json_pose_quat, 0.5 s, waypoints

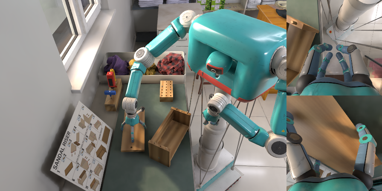R 501 -215 56, 0 -1 -100, 58 82 -1, 126, tips 0 -98 106, 69 0 123, 0 98 106, -69 0 123. L 204 83 192, -22 -26 -94, -97 -6 24, 17, tips 0 16 123, 16 0 123, 0 -15 123, -16 0 123. Base. Camera 870 534 1090, -38 -63 -68, -82 57 -7
{"right": {"position": [0.501, -0.215, 0.056], "rotation": [0.000, 0.303, 0.953, -0.003], "gripper": 0.126, "thumb": [0.000, -0.098, 0.106], "index": [0.069, 0.000, 0.123], "middle": [0.000, 0.098, 0.106], "ring": [-0.069, 0.000, 0.123]}, "left": {"position": [0.204, 0.083, 0.192], "rotation": [0.172, 0.729, -0.662, 0.007], "gripper": 0.017, "thumb": [0.000, 0.016, 0.123], "index": [0.016, 0.000, 0.123], "middle": [0.000, -0.015, 0.123], "ring": [-0.016, 0.000, 0.123]}, "base": [0.000, 0.000, 0.000]}

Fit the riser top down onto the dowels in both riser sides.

{"right": {"position": [0.501, -0.215, 0.086], "rotation": [0.002, 0.303, 0.953, -0.003], "thumb": [0.000, -0.099, 0.106], "index": [0.052, 0.000, 0.126], "ring": [-0.052, 0.000, 0.127]}, "left": {"position": [0.204, 0.084, 0.191], "gripper": 0.018, "ring": [-0.015, 0.000, 0.123]}, "base": [-0.001, 0.000, 0.000]}
